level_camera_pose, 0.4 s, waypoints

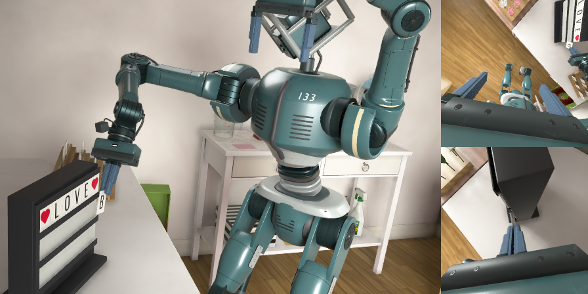R -232 469 1147, -12 85 -52, -97 0 24, 2. L 128 81 1025, 0 100 0, -79 0 61, 110. Base. Camera 637, 3 28 96, 99 -11 0
R442617537488585448403500524002 L532520506500600500421500561110 B500500500

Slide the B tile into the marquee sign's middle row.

R441618535489588455403500523000
